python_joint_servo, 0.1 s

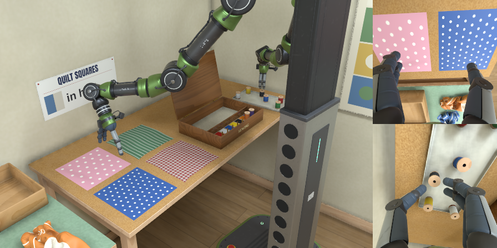R joints 33 15 65 -24 -46 -142, 504 -535 88, 0 0 -100, -50 87 0, 33, tips 0 -26 146, 12 24 147, -12 25 147. L joints 41 32 52 -27 -114 -45, 442 593 168, 0 0 -100, -100 0 0, 126, tips 0 75 145, 12 -74 147, -12 -74 147. Torso joints 839. Base. Camera -760 1213 965, 66 -58 -48, -67 -74 -4
right.servo_j([0.579, 0.256, 1.142, -0.416, -0.799, -2.475])
right.gripper.move(0.033)
right.move_thumb(0.000, -0.026, 0.146)
right.move_index(0.012, 0.024, 0.147)
right.move_middle(-0.012, 0.025, 0.147)
left.servo_j([0.713, 0.564, 0.905, -0.477, -1.989, -0.793])
left.gripper.move(0.126)
left.move_thumb(0.000, 0.075, 0.145)
left.move_index(0.012, -0.074, 0.147)
left.move_middle(-0.012, -0.074, 0.147)
torso.move(0.839)
base.move(0.000, 0.000, 0.000)

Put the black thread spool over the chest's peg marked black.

right.servo_j([0.579, 0.258, 1.133, -0.420, -0.791, -2.471])
right.gripper.move(0.035)
right.move_thumb(0.000, -0.028, 0.146)
right.move_index(0.012, 0.027, 0.147)
right.move_middle(-0.012, 0.027, 0.147)
left.servo_j([0.713, 0.565, 0.904, -0.477, -1.989, -0.792])
